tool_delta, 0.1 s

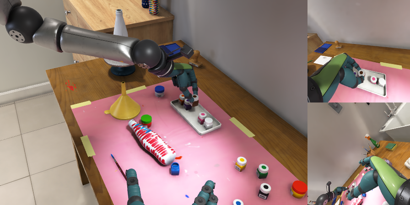R 24 366 284, 16 4 99, 98 8 -16, 96, tips 15 -12 123, 21 106 124, 4 106 125, -13 107 122, -28 104 102. L 119 535 741, 40 89 -19, -44 1 -90, 9, tips 15 -30 124, 16 -62 125, 6 -45 63, -10 -43 56, -22 -42 51. Camera 611, 0 60 80, 100 0 0

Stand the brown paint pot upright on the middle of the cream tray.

R500500500 L500501501500500500491t502483495i503517494m500500500r500500500l500500500
